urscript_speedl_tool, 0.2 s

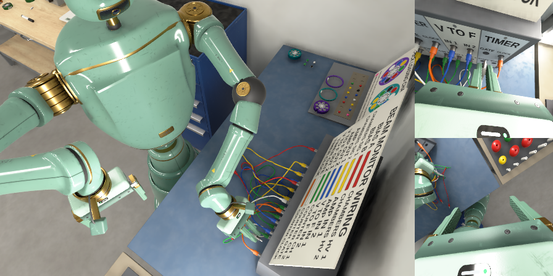R -273 588 215, 0 100 0, -83 0 -55, 110. L 46 856 215, 55 74 -39, -58 1 -81, 11. Base. Camera 993, -9 82 56, 99 11 0

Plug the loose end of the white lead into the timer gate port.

speedl(in_tool([0.000, 0.000, 0.000, 0.00, 0.00, 0.00]), a=5) # right
rq_move(0) # right
speedl(in_tool([-0.001, 0.001, 0.018, 0.02, 0.00, -0.03]), a=5) # left
rq_move(255) # left
set_base([0.000, 0.000, 0.00])
